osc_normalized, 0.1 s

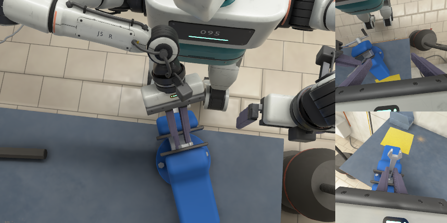R 413 -39 244, 63 25 -74, 37 -93 1, 14. L 372 143 356, 0 0 -100, 0 100 0, 128. Camera 487 -72 1000, -19 -1 -98, -11 99 1

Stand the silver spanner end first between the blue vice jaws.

[0.006, 0.002, 0.000, 0.000, 0.000, 0.000, 0.15, 0.000, 0.000, 0.000, 0.000, 0.000, 0.000, -1.00]
